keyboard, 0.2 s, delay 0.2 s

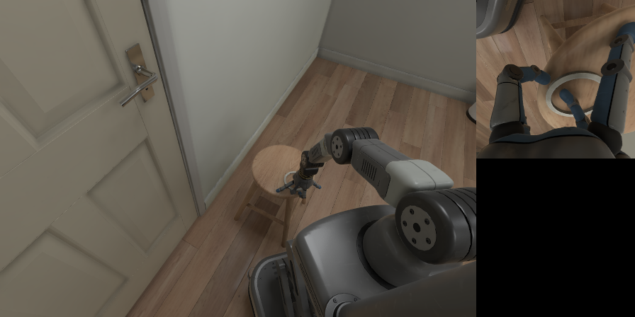R 281 930 531, 0 100 2, -11 -2 99, 23, tips 0 -18 111, 92 0 112, 0 18 111, -92 0 112. Camera 1382, 2 80 60, 100 -2 0

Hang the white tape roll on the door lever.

> f1
